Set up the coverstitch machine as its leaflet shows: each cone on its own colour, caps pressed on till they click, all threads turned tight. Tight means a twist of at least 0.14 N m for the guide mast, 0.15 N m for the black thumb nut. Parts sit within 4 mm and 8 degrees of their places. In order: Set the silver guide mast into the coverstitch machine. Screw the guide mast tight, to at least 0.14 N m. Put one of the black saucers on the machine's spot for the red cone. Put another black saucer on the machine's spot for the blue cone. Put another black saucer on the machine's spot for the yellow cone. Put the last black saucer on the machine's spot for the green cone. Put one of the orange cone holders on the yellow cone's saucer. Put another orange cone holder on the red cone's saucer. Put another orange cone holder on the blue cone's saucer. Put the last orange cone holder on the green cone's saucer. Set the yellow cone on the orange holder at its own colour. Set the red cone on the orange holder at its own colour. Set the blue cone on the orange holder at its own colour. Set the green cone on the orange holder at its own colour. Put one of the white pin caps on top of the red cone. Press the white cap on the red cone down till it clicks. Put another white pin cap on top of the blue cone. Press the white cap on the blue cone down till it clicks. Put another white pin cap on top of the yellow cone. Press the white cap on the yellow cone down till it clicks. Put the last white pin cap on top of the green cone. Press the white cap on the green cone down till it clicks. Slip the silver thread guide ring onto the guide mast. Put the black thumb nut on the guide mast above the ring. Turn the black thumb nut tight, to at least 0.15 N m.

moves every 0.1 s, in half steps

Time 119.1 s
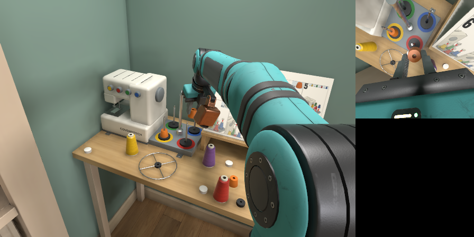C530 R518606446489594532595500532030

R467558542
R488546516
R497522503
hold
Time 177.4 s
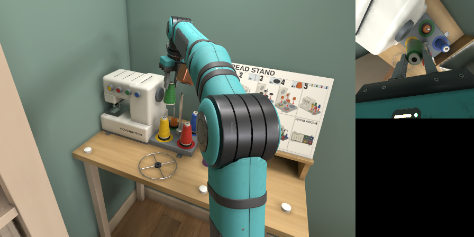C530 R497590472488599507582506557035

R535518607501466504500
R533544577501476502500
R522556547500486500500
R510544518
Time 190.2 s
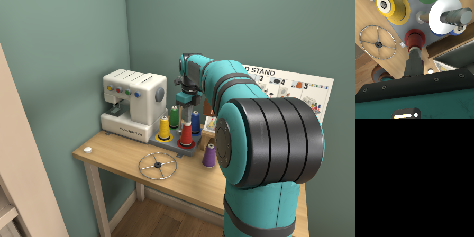C530 R516619449500600500566500575000

R502526499
R502530499
R502532499
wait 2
R503498497
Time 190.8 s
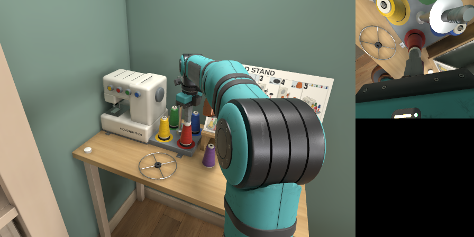C530 R516619449500600500566500575000

R506464495
R524432476499504498500
R546412452500506500540
R570438428500508500540
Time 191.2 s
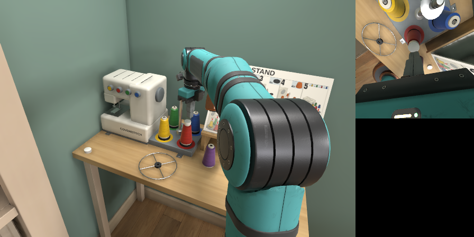C530 R519611446500600499567501574010

R585484418500510500533
R593524412500512500500
R594540410500514500500
R596544409500516500500
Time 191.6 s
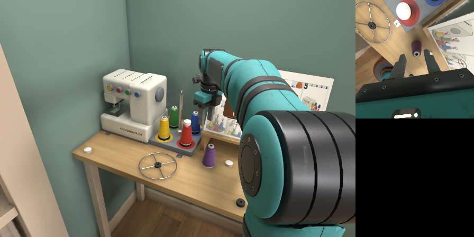C530 R534611432499600499572501569043

R594546410502516499500
R594546410500516497500
R593546409500518497500
R594546410499520498500
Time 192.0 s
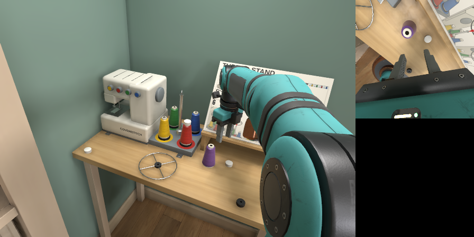C530 R550620417500600500578500562043

R596548409500520500500
R596548409500520500500
R595548407500518500500
R593548409499518498500
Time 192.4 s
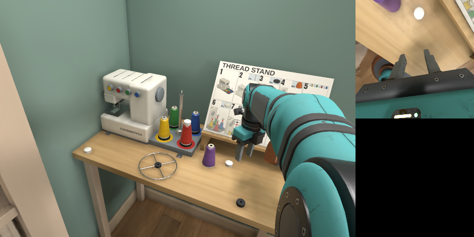C530 R566629402499600500585501552043

R594548410499516498500
R594546410499516498500
R594546410500514497500
R594548410500512497500
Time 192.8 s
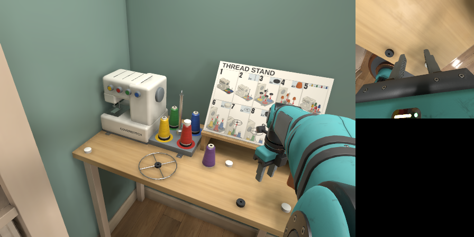C530 R582637387499600500590501544043

R591550413499512498500
R576552429499510498500
R558552447
R532538470
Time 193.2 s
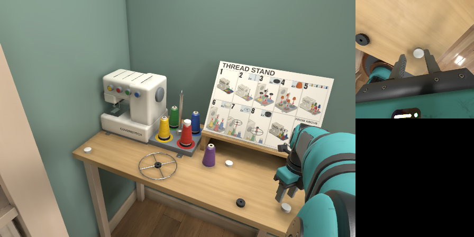C530 R595646374499600500592500539043

hold
R503504495
hold
hold
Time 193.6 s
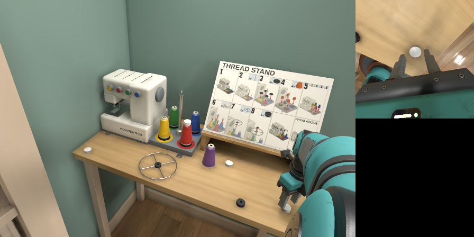C530 R597649373500600500592500538043

R503512500
R503526500
R503534500
R502530499
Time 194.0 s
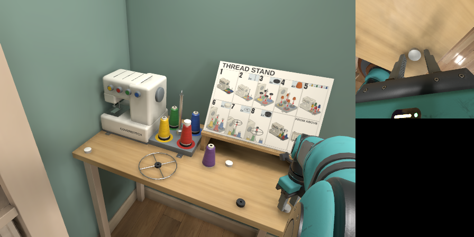C530 R598653373500600500592500538043

R500518497
hold
hold
hold
R500498497500500500460
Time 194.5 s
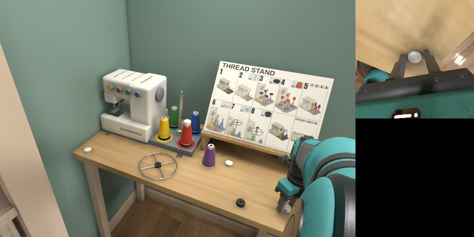C530 R598655373500600500592500538043

R500498497500500500460
R500498497501500502460
hold
hold
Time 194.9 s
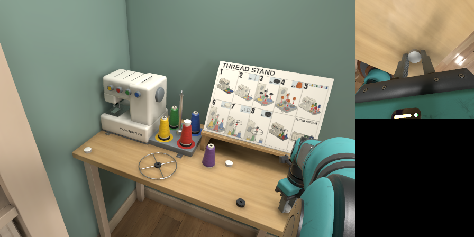C530 R598655373500600500592500538029

hold
R500478500
R498456504
R484430522
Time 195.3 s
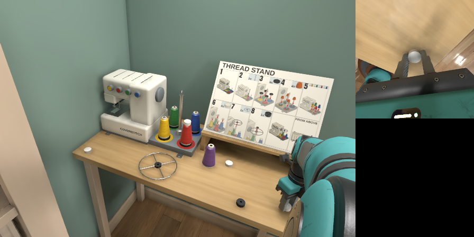C530 R597652373500600500592500538029

R467418544
R450418570
R438426588500500500500
R432434596
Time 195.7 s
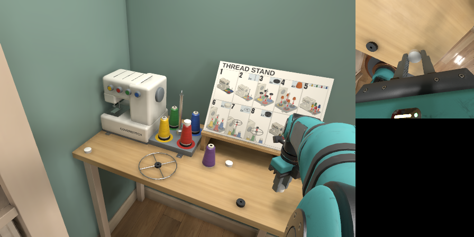C530 R590639383500600500592500538029

R429436598
R429436598501502502500
R429436601
R429436601
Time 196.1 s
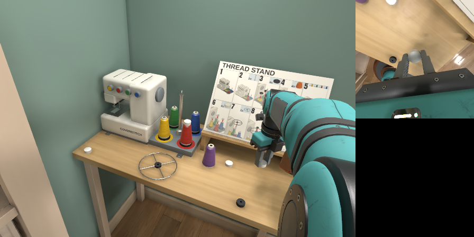C530 R578628401501600499593500537029

R429436601
R430436600
R429436598
R429438598
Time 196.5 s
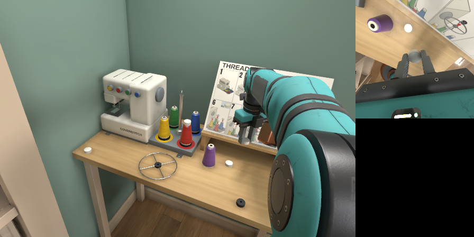C530 R566618418501600499593500537029

R429436598
R430436600
R430436600
R430436600
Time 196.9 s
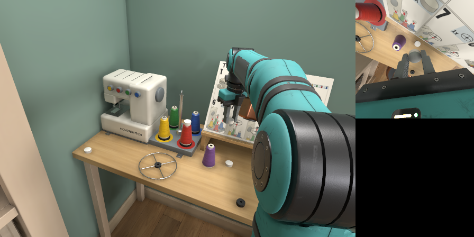C530 R553607436500600499593500537029

R432436599501502502500
R432436599
R429440598
R429452601
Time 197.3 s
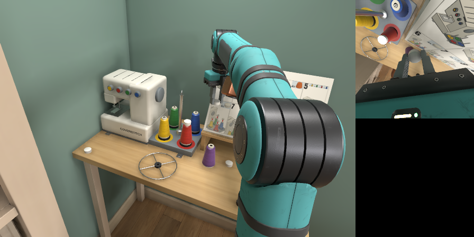C530 R541596453500600500593500536029

R427470603
R432508599
R438546588
R458586558
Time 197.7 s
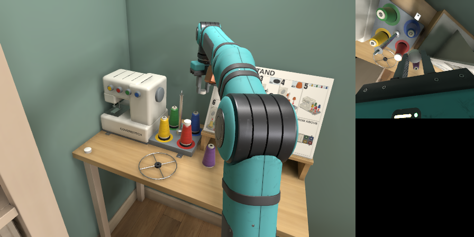C530 R529596470500600499593500536029

R478610530
R495610507
R502592499
R500556497
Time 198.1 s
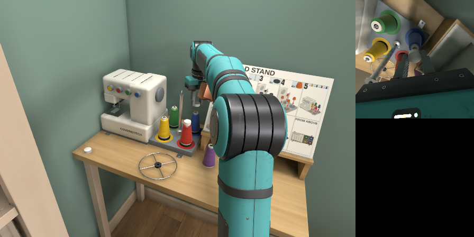C530 R526614474500600500593500537029

R500526497
hold
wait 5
R500494497
hold
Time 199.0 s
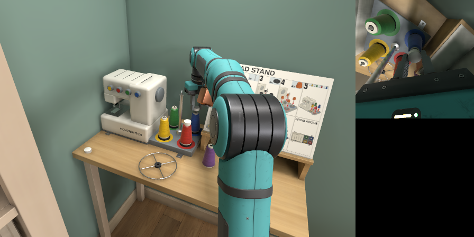C530 R526618474500600500593500537029

hold
hold
R502502496
R503506497499500498500
R503510497
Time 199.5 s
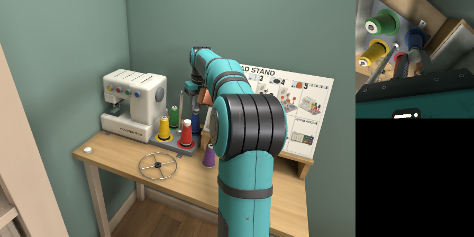C530 R526618474500600500593500537029

R503514497
R500514497
R500510497
R500504497
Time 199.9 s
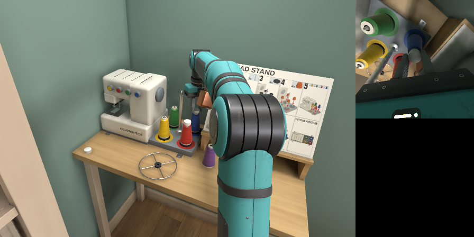C530 R526621474501600499593500537029

R500500497500500500510
R500498497500500500509
R502498499
hold
R503494497
